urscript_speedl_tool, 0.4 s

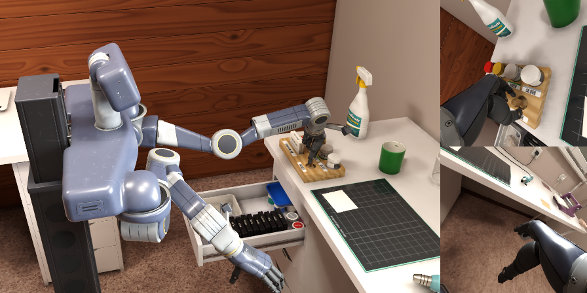R 90 978 894, 2 100 2, 99 -2 -15, 96, tips 15 -12 123, 21 106 124, 4 106 125, -13 107 122, -28 104 102. L 318 939 1420, -20 98 -10, -41 -17 -90, 18, tips 15 -24 124, 15 -70 125, 6 -43 72, -10 -41 62, -22 -40 57. Base. Camera 1254, 0 53 85, 100 0 0

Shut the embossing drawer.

speedl(in_tool([0.000, 0.000, 0.000, 0.00, 0.00, 0.00]), a=5) # right
rq_move(0) # right
set_thumb([0.000, 0.000, 0.000]) # right
set_index([0.000, 0.000, 0.000]) # right
set_middle([0.000, 0.000, 0.000]) # right
set_ring([0.000, 0.000, 0.000]) # right
set_little([0.000, 0.000, 0.000]) # right
speedl(in_tool([-0.003, 0.005, -0.022, 0.00, 0.00, 0.00]), a=5) # left
rq_move(222) # left
set_thumb([0.000, -0.012, 0.000]) # left
set_index([0.000, 0.010, 0.000]) # left
set_middle([0.001, 0.001, 0.005]) # left
set_ring([0.000, 0.003, 0.006]) # left
set_little([0.003, 0.004, 0.004]) # left
set_base([0.000, 0.000, 0.000])
